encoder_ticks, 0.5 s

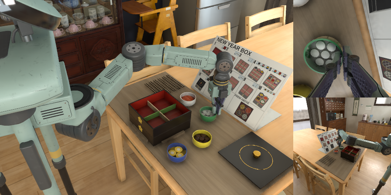R joints -47 101 97 78 77 85 -112, 823 88 760, 0 0 -100, 99 -13 0, 3. Torso joints 544. Base. Camera 241 -670 1523, 25 76 -60, 94 -34 -3
1514,3201,3157,2931,2927,3019,774,3,544,0,0,2048

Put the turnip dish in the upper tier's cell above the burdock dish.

1513,3217,3141,2926,2915,3039,778,0,544,0,0,2048
